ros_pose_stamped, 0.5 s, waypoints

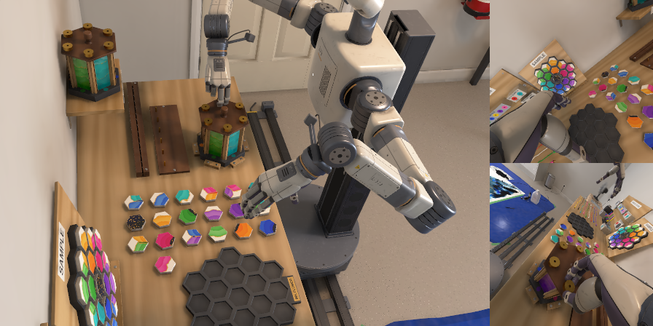R 439 -26 163, 0 1 -100, 6 100 1, 16, tips 14 31 124, 24 62 124, 6 63 124, -10 43 56, -22 42 51. L 429 498 308, 0 0 -100, -100 0 0, 96, tips 15 12 123, 21 -106 124, 4 -106 125, -13 -107 122, -28 -104 102. Base. Camera 723 1140 1197, -22 -64 -74, -97 21 11
right_pose: {position: {x: 0.4386, y: -0.0262, z: 0.1626}, orientation: {x: -0.032, y: -0.999, z: -0.003, w: 0.001}}
right_gripper: {position: 0.0160}
right_thumb: {thumb_x: 0.0140, thumb_y: 0.0313, thumb_z: 0.1235}
right_index: {index_x: 0.0238, index_y: 0.0621, index_z: 0.1245}
right_middle: {middle_x: 0.0063, middle_y: 0.0625, middle_z: 0.1240}
right_ring: {ring_x: -0.0099, ring_y: 0.0430, ring_z: 0.0556}
right_little: {little_x: -0.0218, little_y: 0.0416, little_z: 0.0507}
left_pose: {position: {x: 0.4295, y: 0.4983, z: 0.3079}, orientation: {x: 0.707, y: -0.707, z: 0.000, w: 0.000}}
left_gripper: {position: 0.0960}
left_thumb: {thumb_x: 0.0151, thumb_y: 0.0120, thumb_z: 0.1231}
left_index: {index_x: 0.0211, index_y: -0.1057, index_z: 0.1242}
left_middle: {middle_x: 0.0040, middle_y: -0.1062, middle_z: 0.1253}
left_ring: {ring_x: -0.0125, ring_y: -0.1069, ring_z: 0.1215}
left_little: {little_x: -0.0281, little_y: -0.1044, little_z: 0.1022}
base: {forward: 0.0000, left: 0.0000, turn_left: 0.000}

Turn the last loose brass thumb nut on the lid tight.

right_pose: {position: {x: 0.4386, y: -0.0248, z: 0.1630}, orientation: {x: -0.143, y: -0.990, z: 0.000, w: 0.001}}
right_gripper: {position: 0.0010}
right_thumb: {thumb_x: 0.0220, thumb_y: 0.0593, thumb_z: 0.1115}
right_index: {index_x: 0.0219, index_y: 0.0502, index_z: 0.1196}
right_middle: {middle_x: 0.0058, middle_y: 0.0518, middle_z: 0.1197}
right_ring: {ring_x: -0.0103, ring_y: 0.0426, ring_z: 0.0559}
right_little: {little_x: -0.0210, little_y: 0.0408, little_z: 0.0513}
left_pose: {position: {x: 0.4292, y: 0.4989, z: 0.3078}, orientation: {x: 0.707, y: -0.707, z: 0.000, w: 0.000}}
